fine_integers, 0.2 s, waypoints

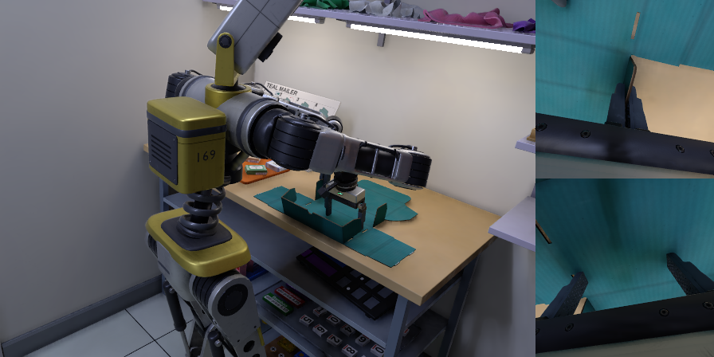R 458 -47 16, 19 2 -98, -13 99 0, 109. L 529 118 49, -4 -1 -100, -12 99 -1, 3. Base. Camera -516 -812 660, 59 70 -40, 78 -62 8
45836,-4729,1626,-1873,29442,188,10903,52893,11751,4890,1800,-31003,165,254,0,0,0

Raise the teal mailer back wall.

45526,-5233,18,-1833,29612,73,10984,51634,11830,5635,1852,-31934,-93,371,4,0,1
